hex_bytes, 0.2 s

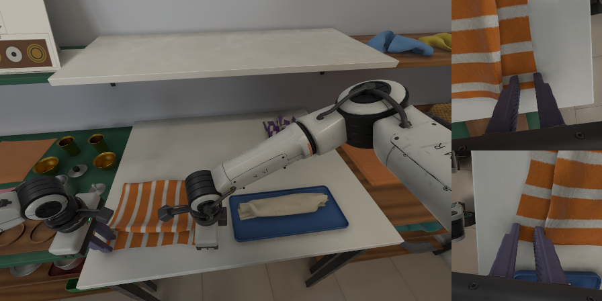R -42 562 211, 0 100 5, -4 -5 100, 21. L -330 562 197, -1 100 5, 8 5 -100, 22. Base. Head -10 45. Camera 1366, 0 71 71, 100 0 0

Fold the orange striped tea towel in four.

7FE8277FF8067FC7FBC9C7F87D67FF800800800CAC800800800800800
